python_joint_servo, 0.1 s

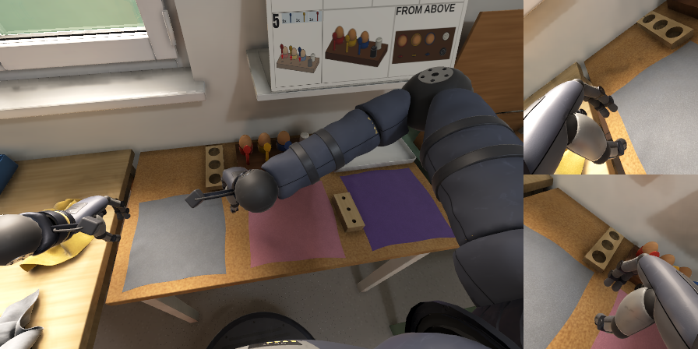R joints 90 21 -114 122 -146 73 -66, 450 10 100, 4 14 -99, 99 9 5, 42, tips 15 18 125, 24 75 125, 7 75 125, -10 40 66, -21 39 59. L joints 66 83 -92 131 38 -45 66, 426 286 92, 1 -13 -99, -100 8 -2, 41, tips 15 -19 124, 24 -75 126, 6 -75 126, -10 -40 67, -22 -39 60. Torso joints 665. Base. Head -10 52. Camera 124 -13 610, 61 -11 -79, -17 -98 0
right.servo_j([1.576, 0.372, -1.995, 2.122, -2.546, 1.275, -1.147])
right.gripper.move(0.042)
right.move_thumb(0.015, 0.018, 0.125)
right.move_index(0.024, 0.075, 0.125)
right.move_middle(0.007, 0.075, 0.125)
right.move_ring(-0.010, 0.040, 0.066)
right.move_little(-0.021, 0.039, 0.059)
left.servo_j([1.145, 1.456, -1.605, 2.293, 0.657, -0.782, 1.156])
left.gripper.move(0.041)
left.move_thumb(0.015, -0.019, 0.124)
left.move_index(0.024, -0.075, 0.126)
left.move_middle(0.006, -0.075, 0.126)
left.move_ring(-0.010, -0.040, 0.067)
left.move_little(-0.022, -0.039, 0.060)
torso.move(0.665)
base.move(0.000, 0.000, 0.000)
head.move(-0.174, 0.908)

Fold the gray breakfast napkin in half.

right.servo_j([1.531, 0.275, -1.989, 2.070, -2.544, 1.310, -1.121])
right.move_thumb(0.015, 0.018, 0.124)
right.move_ring(-0.010, 0.041, 0.065)
right.move_little(-0.022, 0.039, 0.059)
left.servo_j([1.107, 1.425, -1.620, 2.271, 0.591, -0.760, 1.191])
left.move_ring(-0.010, -0.040, 0.066)
left.move_little(-0.021, -0.039, 0.060)
